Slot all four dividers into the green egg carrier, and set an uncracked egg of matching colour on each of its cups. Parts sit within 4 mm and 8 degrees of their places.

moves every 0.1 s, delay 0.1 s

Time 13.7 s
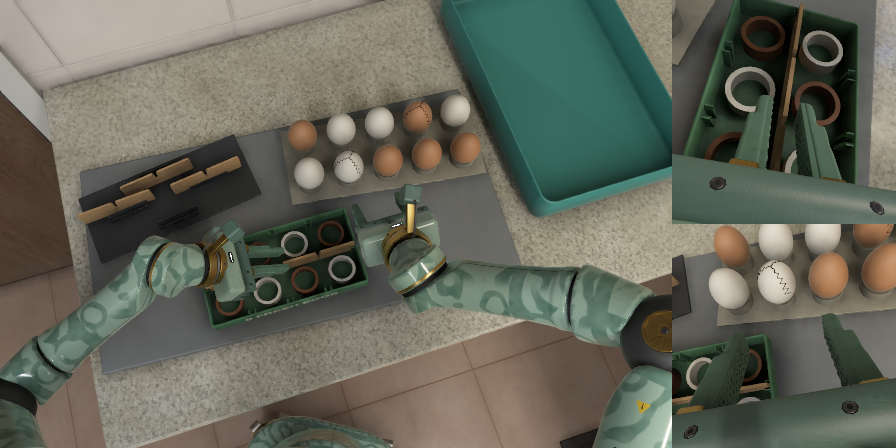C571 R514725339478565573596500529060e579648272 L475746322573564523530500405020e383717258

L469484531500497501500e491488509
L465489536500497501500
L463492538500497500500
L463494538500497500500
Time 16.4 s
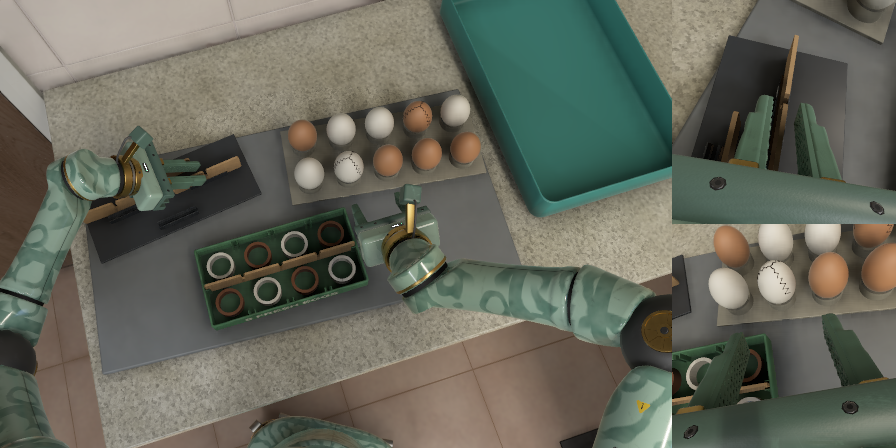C571 R514725339478565573596500529060e579648272 L436749362569564534544500410020e385708273

hold
hold
R500499500
R501499499500500501500 L500498500
R503498496496500507500 L500493500
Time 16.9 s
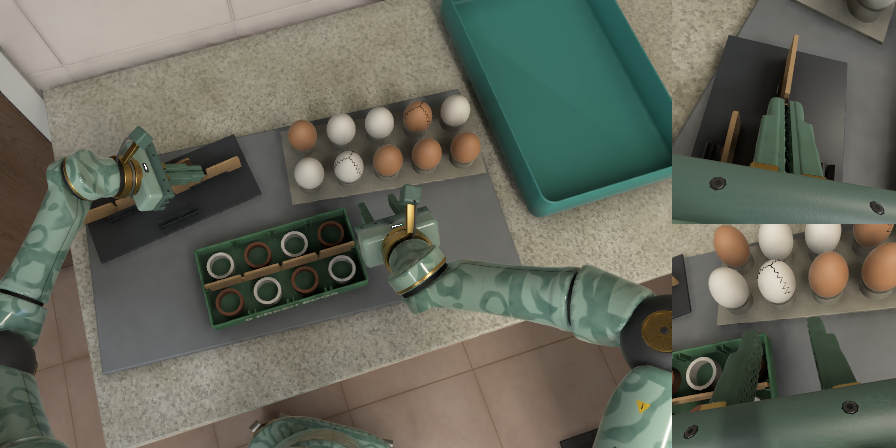C571 R514725339478565573596500529038e579648272 L436749362569564534544500410002e385708273

R506497492491499513500 L501486499
R509495490489499516500 L507479495502502499500
R509495489489499517500 L514474490505505498500
R508496488489499517500 L521474484510508496500
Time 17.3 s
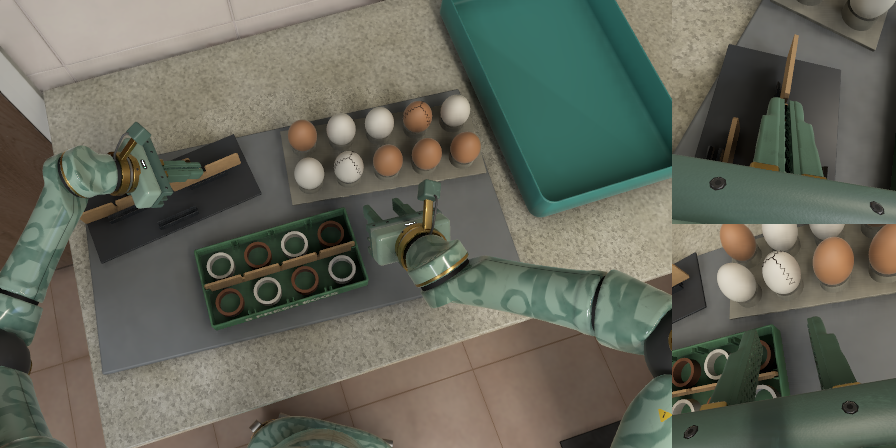C571 R516724336467567566594517529038e586647268 L437744362569564534543501410002e383707273

R508496489489499516500 L526477480513511494500
R508496489488499516500 L529481478514512493500
R508496489488499517500 L531483478515513492500
R508496490489499517500 L531485478515513492500e506516488
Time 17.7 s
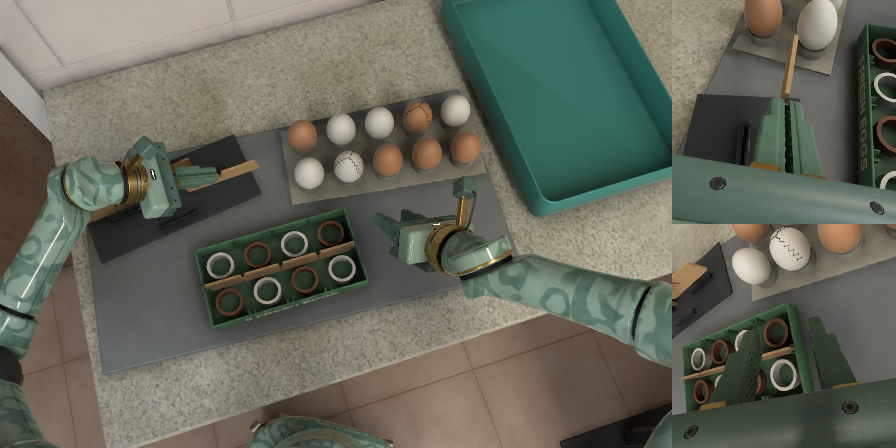C571 R520722332450568554587543526038e592644264 L447735354577554534531514406002e381709268

R507495489489499517500 L531485477515512493500e508516489
R507495489489499516500 L531486477515512493500
R506495489489499516500e501496498 L532486477515512493500
R506496489488499517500e508506496 L532487477515513493500
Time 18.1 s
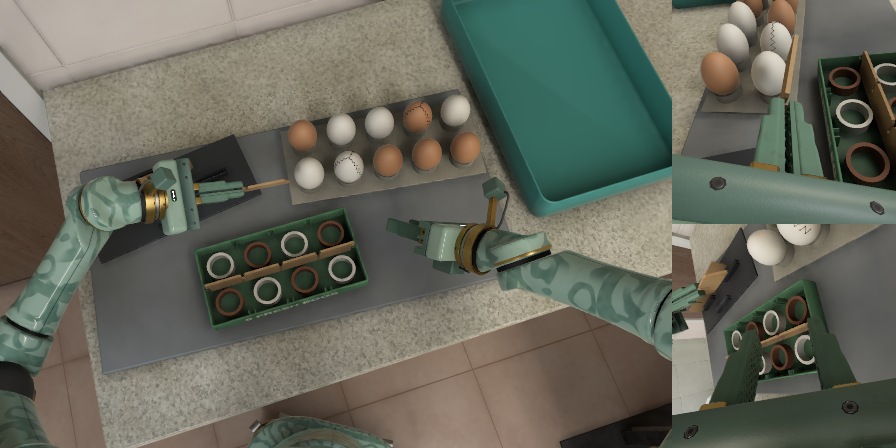C571 R523720328434561543573566518038e592638262 L460729345587539529517533407002e383715263

R507496489488499517500e512513495 L532487477515513494500
R507496488489499517500e513515494 L532487476514512494500
R506495488489499517500e516520492 L531488476514512493500
R505494488489499517500e517523491 L531488476515513493500
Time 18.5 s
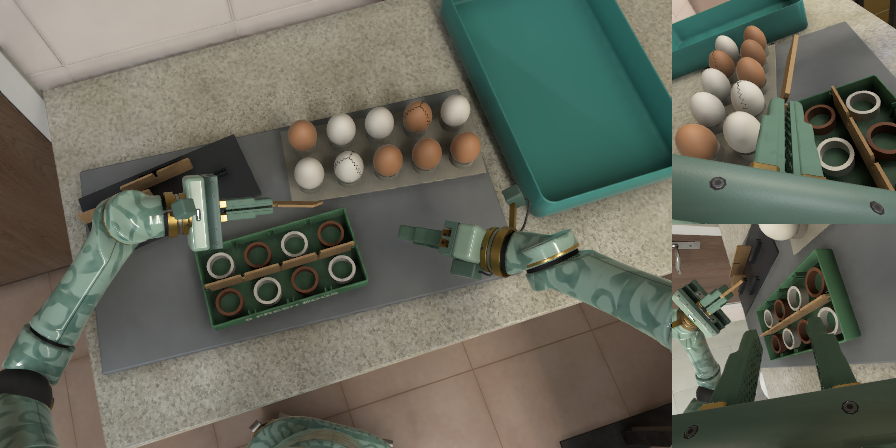C571 R526719323420550533555583507038e596642260 L473724336595526520505551414002e388719262

R505495489489499516500e516523490 L531488477515513493500
R504495488489499517500e516526489 L532488477515512494500
R504495488489498517500e514527490 L532489476515512494500e510505501
R502494487489498517500e512527490 L532489476515512493500e520507504
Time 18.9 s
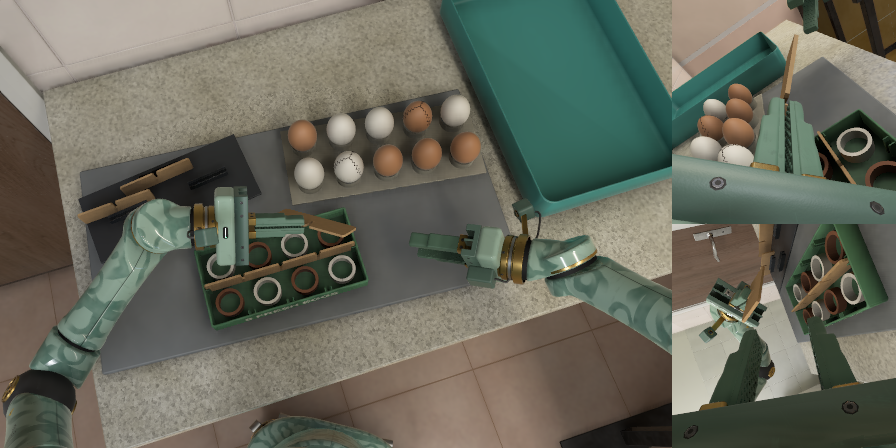C571 R528717318409535525534594492038e603652256 L487719327599514508496569427002e395723262

R500494488489499517500e510528490 L531490476515513493500e523508505
R496494490489499517500e508529491 L531490477515513494500e523506507
R493495492489499517500e504530493 L530490477515512494500
R489497495489499516500e498527499 L526492481515512494500
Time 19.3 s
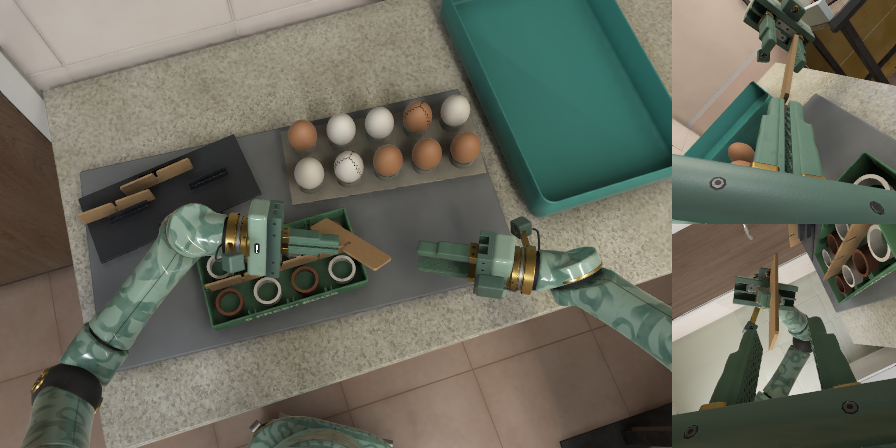C571 R528715314403515518511597477038e607663252 L500715317600504492492584446002e403726264

R488498498490499515500e494522504 L520494485514512494500
R491498499493500510500 L511496491509508496500
L503498497
R499499499500500501500
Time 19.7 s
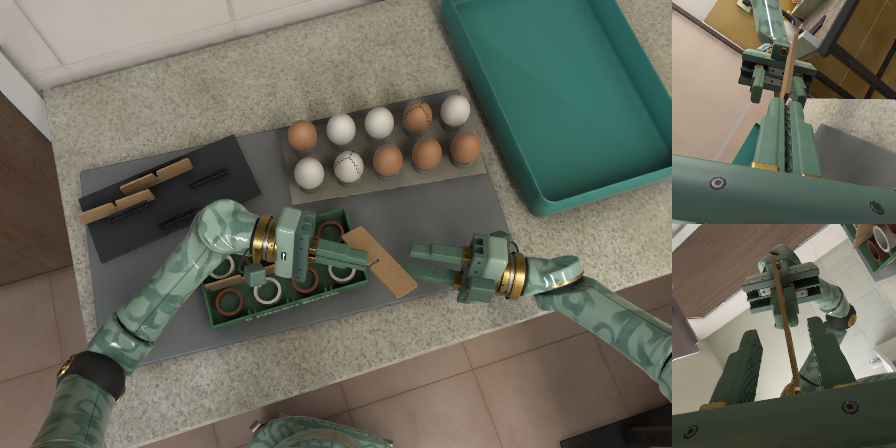C571 R524714313401498516492593464038e606672252 L509712311597500478492593463002e410726269

R500500499
hold
R499500500
R494498497
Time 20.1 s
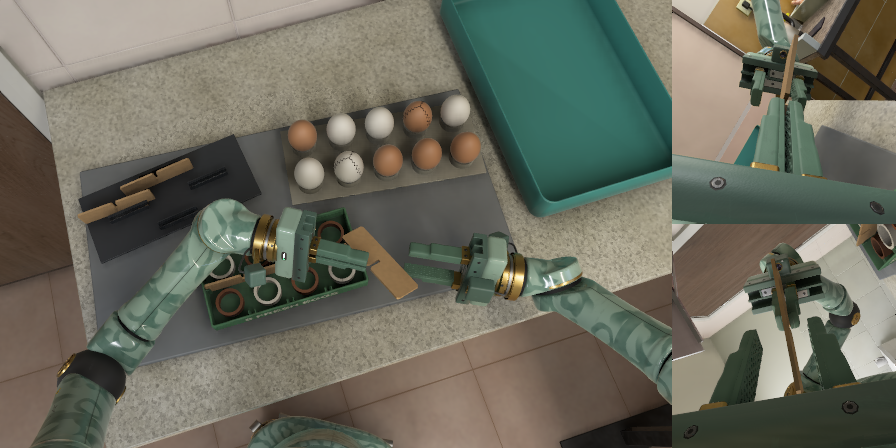C571 R524714312401497516491593464038e606672252 L509712311597500477492593463002e410726269

R489497494501501501500
R486496493
R487496493501501501500
R491497496
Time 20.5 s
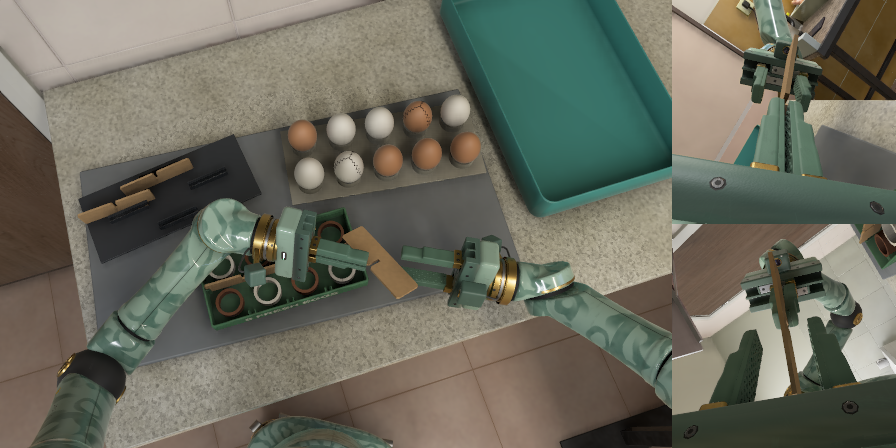C571 R521713311402496517490593465038e606673252 L509712311597500477492593463002e410726269

hold
hold
hold
R500500499500500500462
hold
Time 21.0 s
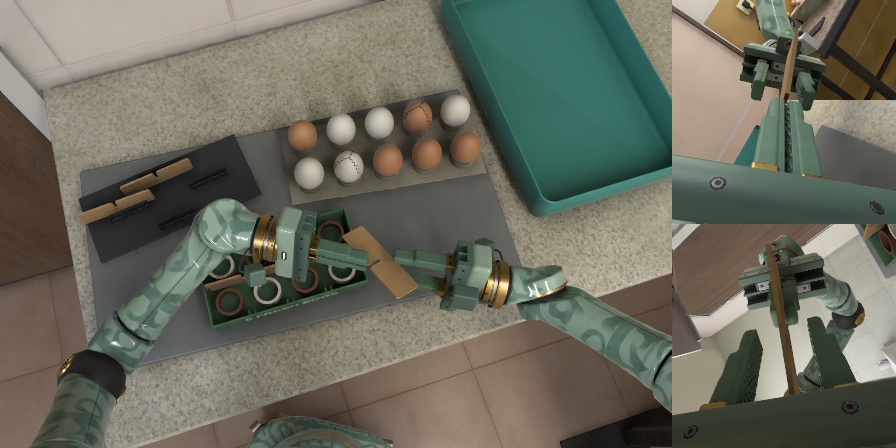C571 R519712310402496518490593465038e606673251 L509712311597500477492593463002e410726269

hold
hold
hold
hold
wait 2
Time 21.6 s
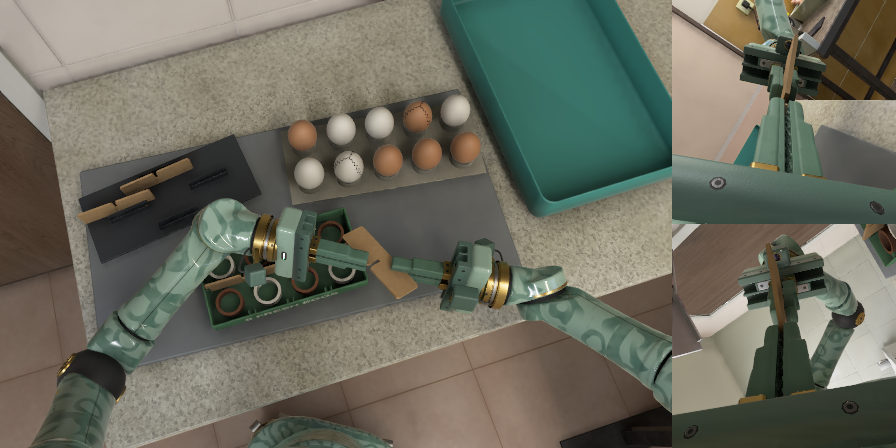C571 R519712310402496517490593465002e606673251 L509712311597500477492593463002e410726269

L500500499500500500518
hold
hold
R500499500
L500499500
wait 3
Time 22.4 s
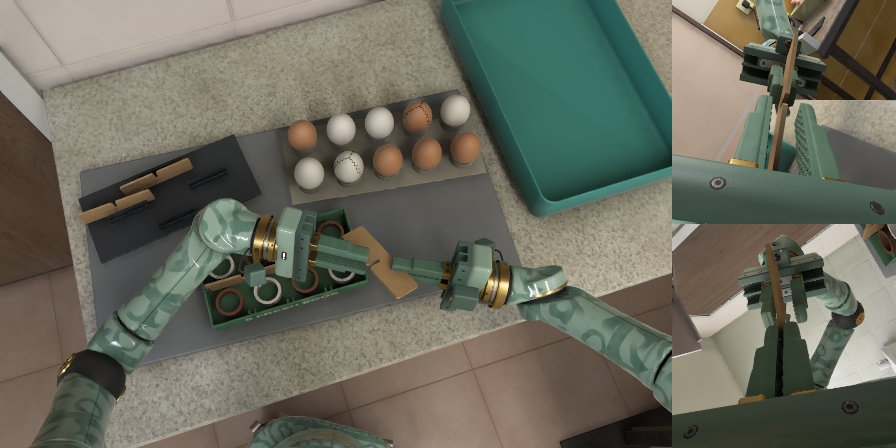C571 R519712310402496518490593465002e606673251 L509712311597500477492593463020e410726269

R502500499 L494500501499499500500
R507500498 L482500504498498501500
R507502499502500497500 L469501507495496502500
R501505502506500490500 L459503511491493504500
R493508504509500485500 L455506513488491506500
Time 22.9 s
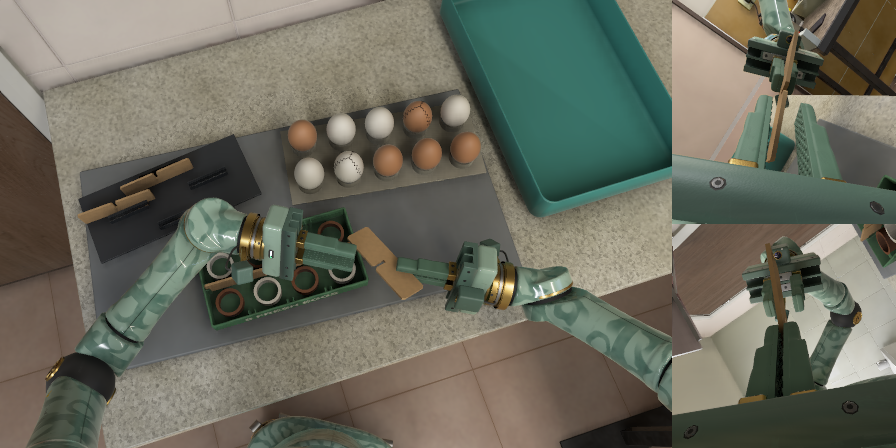C571 R521713310402497518491594466002e607673251 L502712313598501480491591460020e405725267

R489508505511500483500 L453507515486489507500
R488508506511501483500 L453507515486489506500
R487507505510501483500 L454508515486489506500
R487508505510500483500 L454508515486489506500e474489485
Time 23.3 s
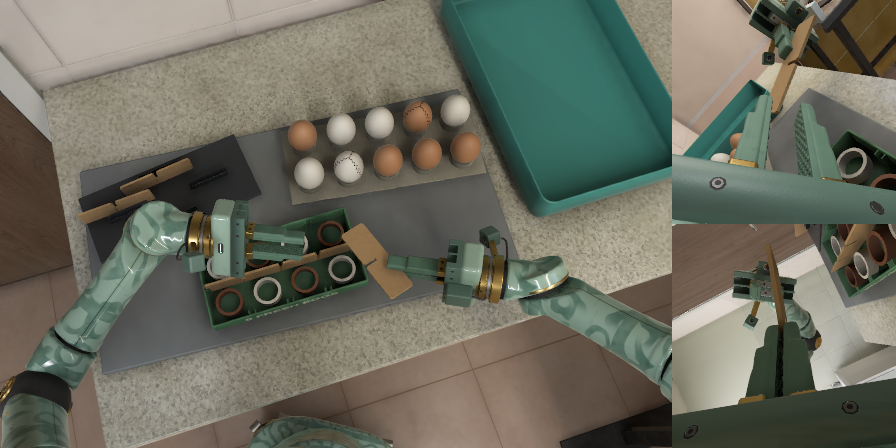C571 R517716312403516519512597480002e606668253 L483715318600507494491581442020e391722261

R487507505511500482500 L454508515486490506500e476488486
R487507505511500483500 L454509514487490506500e477486488
R487507505511501483500 L454510515487489507500e477484489
R487508505510501483500 L454510515486489507500
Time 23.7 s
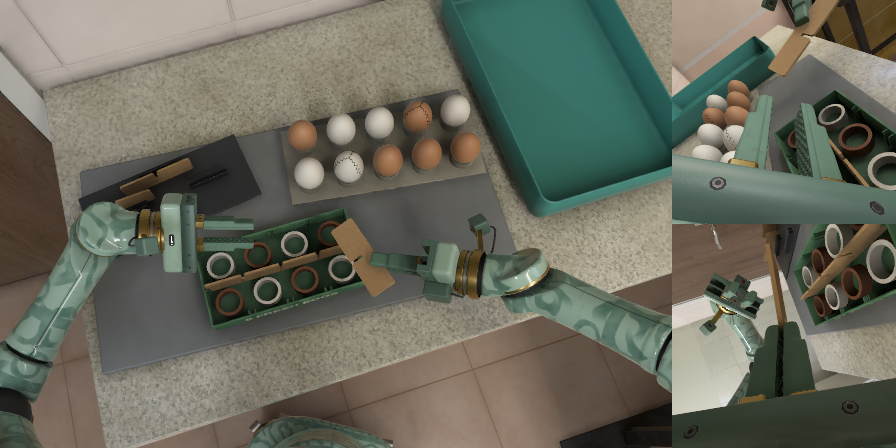C571 R511719314410536524536593494002e603661256 L464719324599515507495567426020e380717255

R487508505510501483500 L454510515486489506500
R487508505510500483500 L454511515486489506500
R488507505511500483500 L454511515486490507500
R488508504511501483500 L454511515486490507500
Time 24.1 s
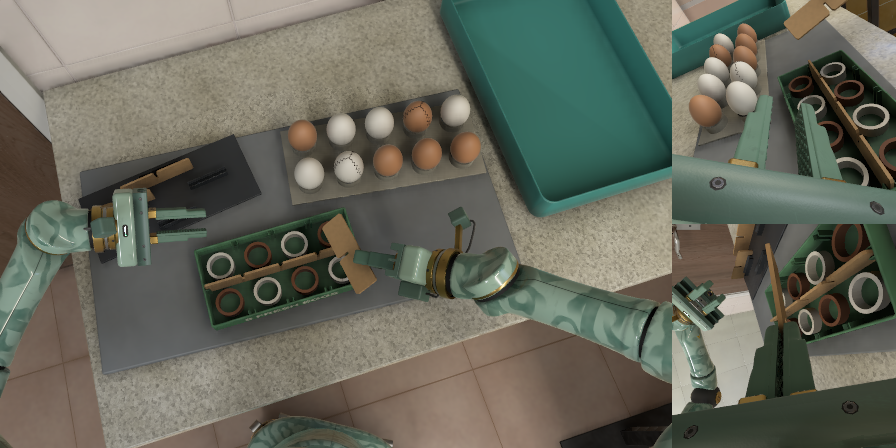C571 R506723316421552531557582507002e597654262 L444723330595526518502551414020e372710251

R488508504511501483500 L454512515487489507500
R488509504510501483500 L455513514487489507500
R488509505510500482500 L454513515486489507500
R488509505511500482500e464484515 L454513515486489507500
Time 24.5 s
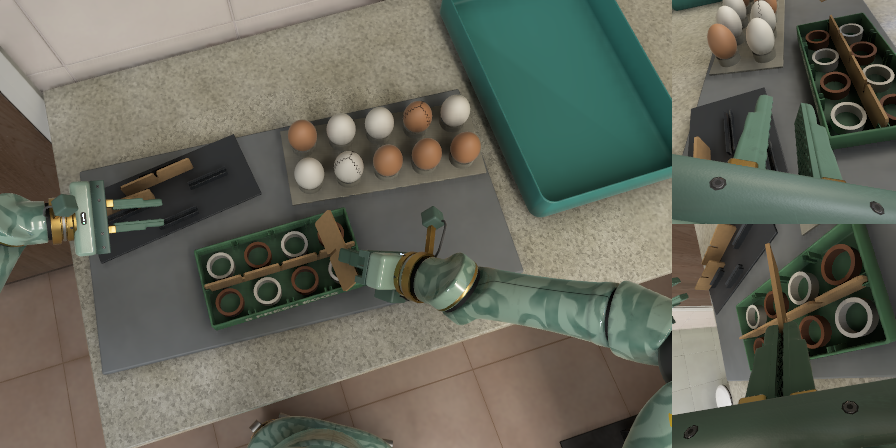C571 R501726318435564541575564518002e586647268 L425728336589539525512534407020e366702251

R488510504511501483500e462488514 L455514515486489507500
R489511503511501483500e458490513 L457515514486489507500
R490510504511500483500e457490511 L458516513486489507500
R491511504511500483500e461500510 L465518511487489507500
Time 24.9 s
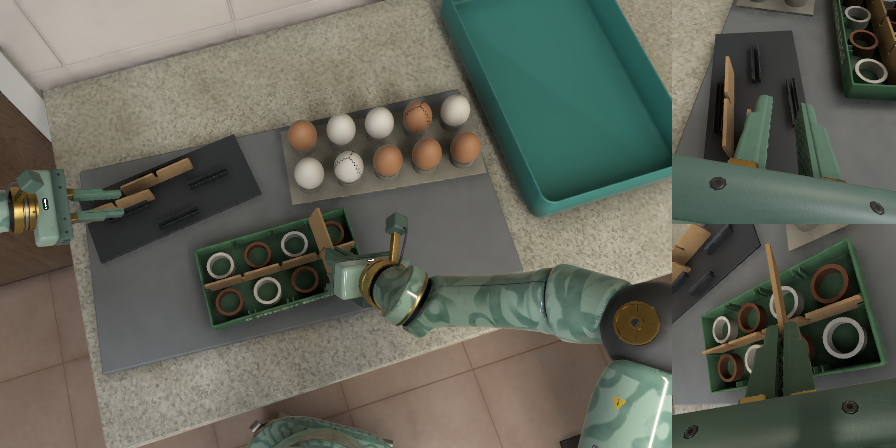C571 R496731320452571552588540526002e570641274 L407733343581552529524516404020e364695255

R491512503511501483500e469509509 L474517508487489507500
R493513502510501483500e476516508 L486513504490492506500
R496513501510501483500e481521507 L495506502495496503500
R497510500508500487500e487518505
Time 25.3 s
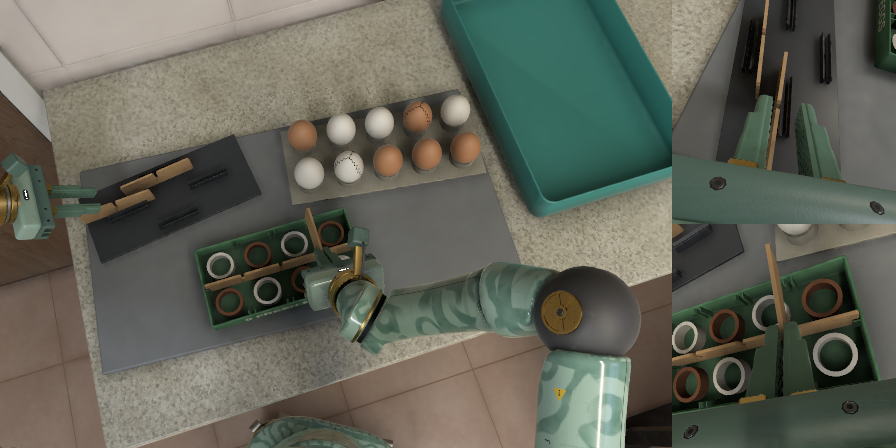C571 R492736321470571563595514529002e556644278 L395740346572563529537501407020e364693259

R499505499505500493500e494512503
Re497504501
hold
R500500500
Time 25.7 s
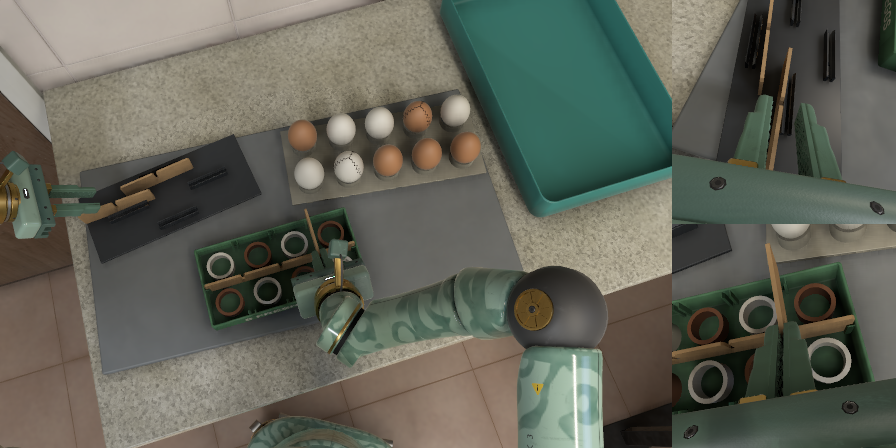C571 R491739322479569569596499529002e552649279 L395740346571564529538500407020e364693259

hold
R500500500
R500503500e503507501 L501503500
R500505500500500501500e506512501 L503507501e503506501
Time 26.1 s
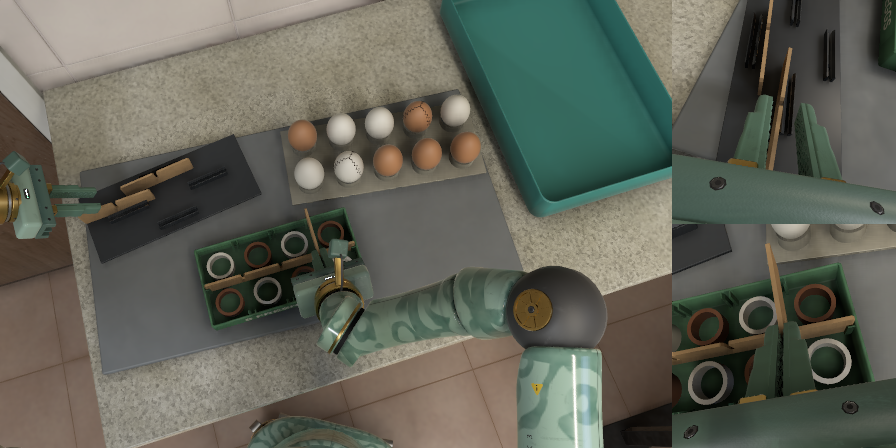C571 R491739322479569569596500530002e552649279 L395741346571564529538500407020e364693259

R500507500e507515501 L504509501e503509501
R500510499e508516500 L504511501
R500509500e504517501 L503507502
R500512499e505519501 L503510500e504505502
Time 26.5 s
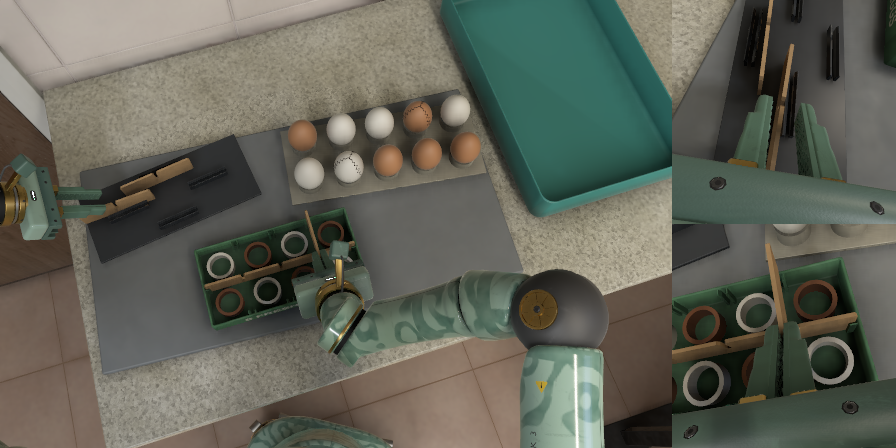C571 R491742322478569569596501529002e555654279 L396744347571564529538500407020e366695260

R500515498e505521500 L503510500
R499516501e502519500 L502508502
R499517499e505521499
R500518499e502518499
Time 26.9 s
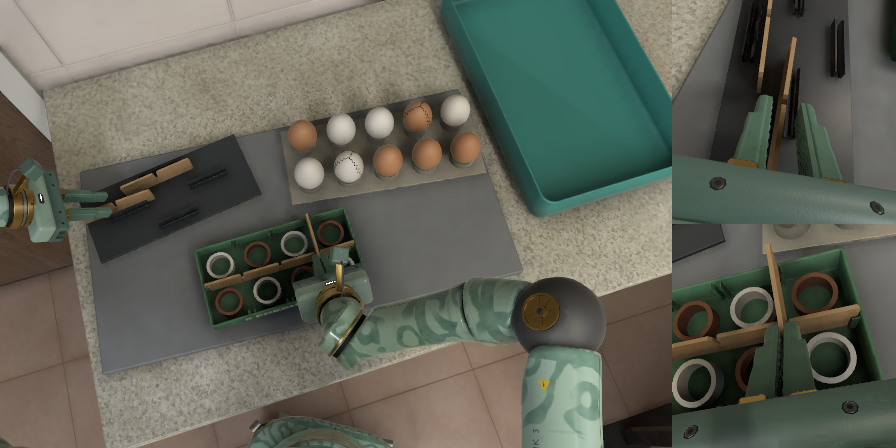C571 R491746322478566572596500529002e558664279 L398749347571564529538500407020e368698261

R499517500e500514499
R499512500e504515498
R500507499e504513498
R500507499e504513498 L500500500
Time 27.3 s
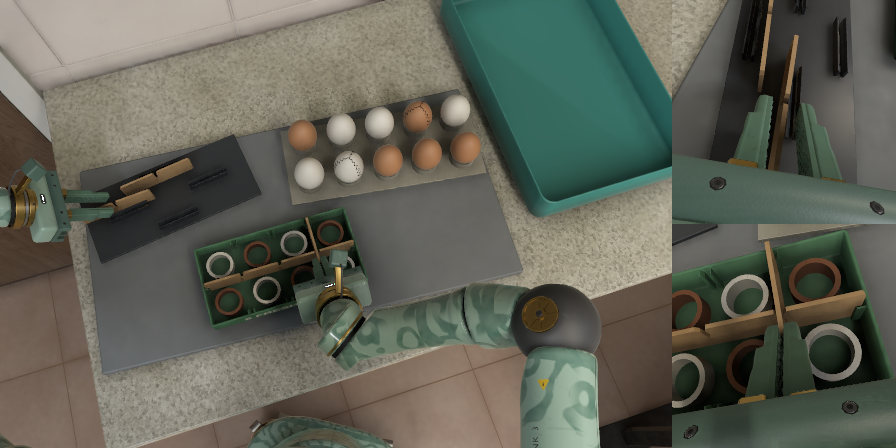C571 R491750322479569569596500529002e559668279 L397749347571564529538500407020e368698261

R500505499e505511498
R500503499e505509498
R500502499e504508498
Re501504499
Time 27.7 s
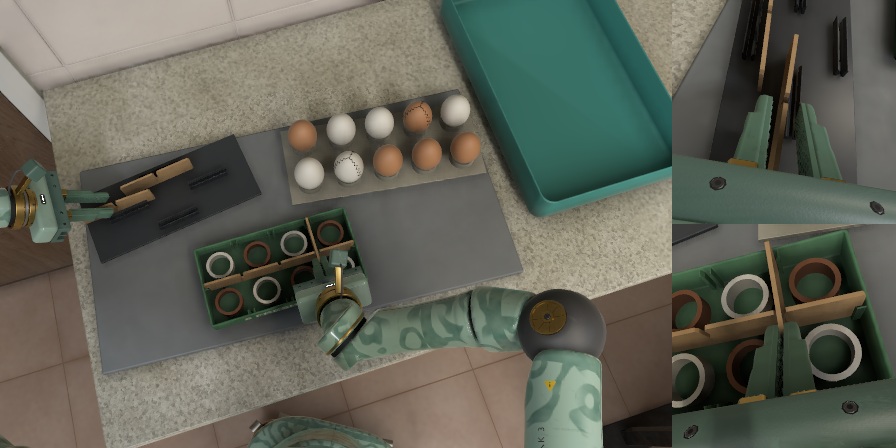C571 R491750322479569569596500529002e562671278 L397749347571564529538500407020e368698261

hold
hold
R500505499
R500507499
R500509499
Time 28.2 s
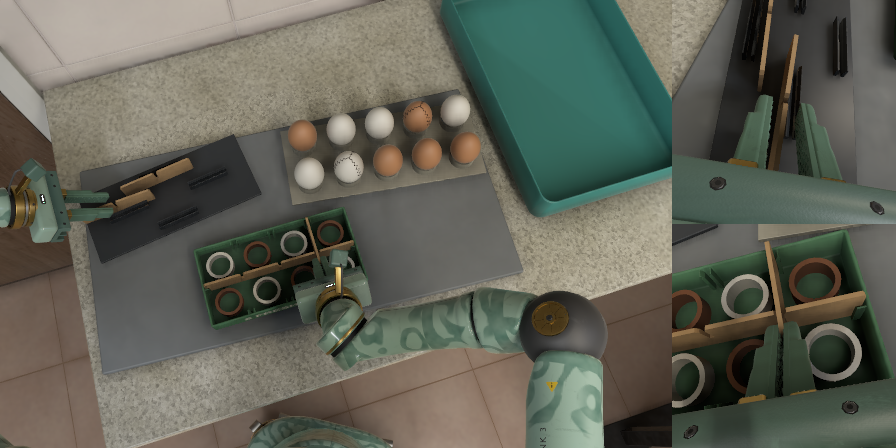C571 R491750322479569569596500529002e562671278 L397749347571564529538500407020e368698261

R500511499
hold
R500510499
R500506499
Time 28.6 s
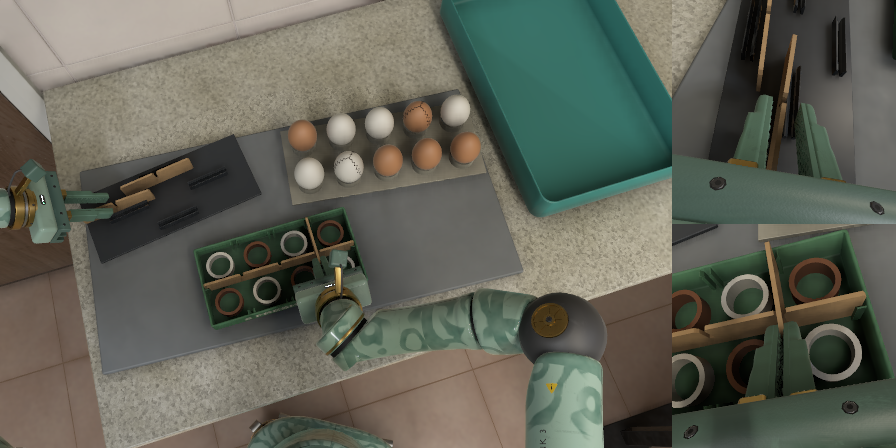C571 R491750322479569569596500529002e562671278 L397749347571564529538500407020e368698261

R500502499
R500501499
hold
hold
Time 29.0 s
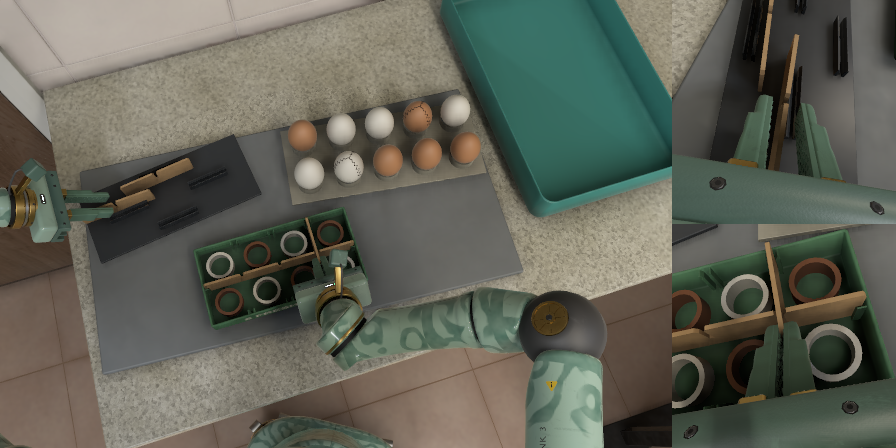C571 R491750322479569569596500529002e562671278 L397749347571564529538500407020e368698261

R500505499
R500508499
R500511499
R500513499
hold
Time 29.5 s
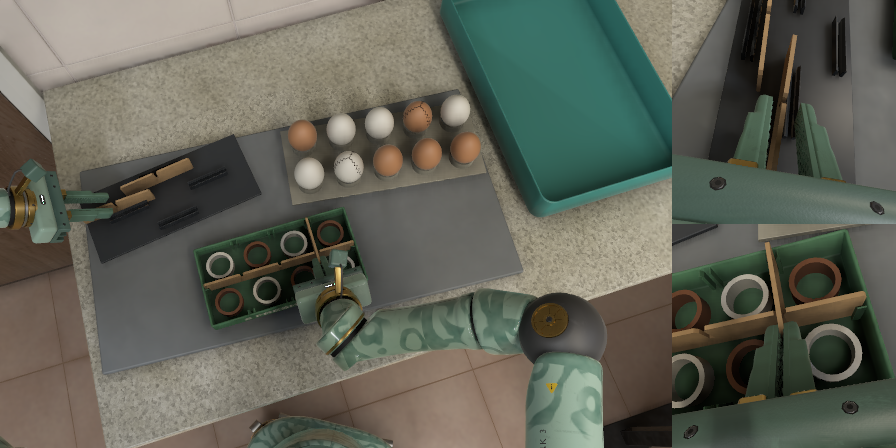C571 R491750322479569569596500529002e562672278 L397748347571564529538500407020e368698261

hold
R500506498
R500501498
R500500498
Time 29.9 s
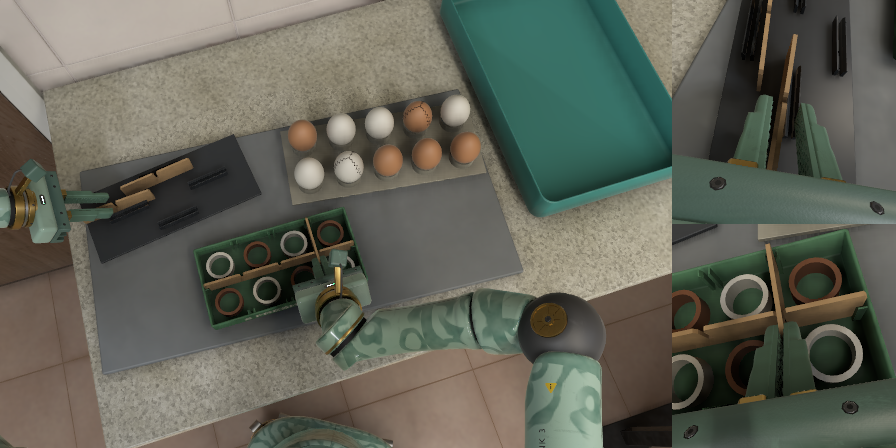C571 R491751322479569569596500529002e561672278 L397749347571564529538500407020e368698261

hold
hold
R500500499
R500500500500500500536 L500500500500500500480
